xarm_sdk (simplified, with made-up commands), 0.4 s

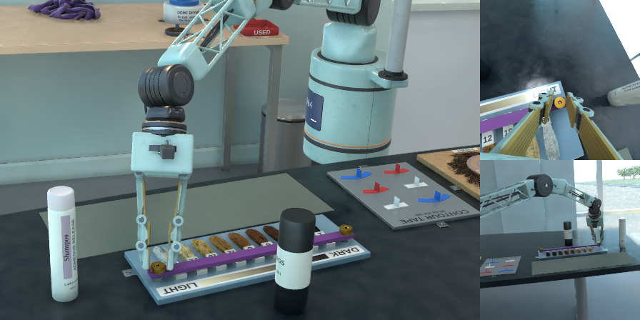R 861 898 65, 14 44 -89, 96 -28 1, 33. Camera 1170 2195 839, -31 -87 -39, -95 32 5
arm.set_servo_cartesian([861.3, 898.5, 65.3, 179.2, -27.7, 74.4])
arm.set_gripper_position(159)

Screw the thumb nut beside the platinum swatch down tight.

arm.set_servo_cartesian([861.5, 898.4, 65.0, 179.9, -28.0, 70.1])
arm.set_gripper_position(87)
